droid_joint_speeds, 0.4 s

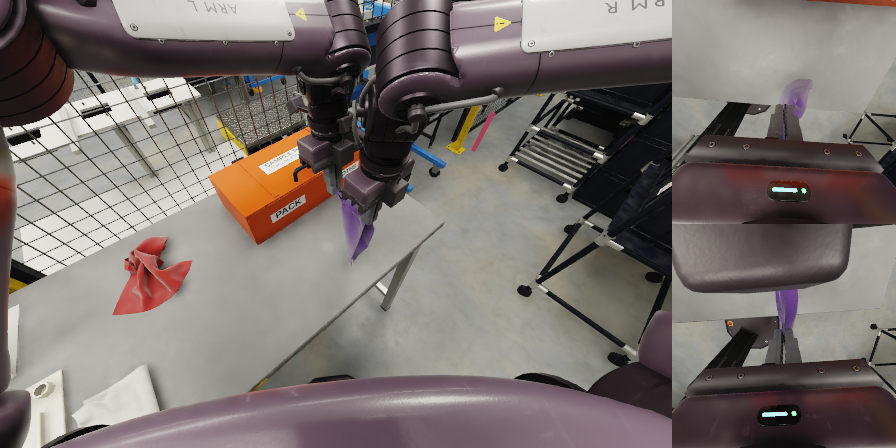R joints 132 32 -113 118 -72 29 138, 417 -100 258, 4 3 -100, 58 -81 0, 4. L joints 124 -1 -118 75 -69 45 21, 503 -41 256, -8 -5 -100, 58 -82 -1, 3. Torso joints 769. Base. Head -6 53. Camera 131 -9 622, 60 -6 -80, -10 -100 0

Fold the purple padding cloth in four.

[0.00, 0.00, 0.00, 0.00, 0.00, 0.00, 0.00, 1.00, 0.00, 0.00, 0.00, 0.00, 0.00, 0.00, 0.00, 1.00, 0.000, 0.000, 0.000, 0.000, 0.00, 0.00]
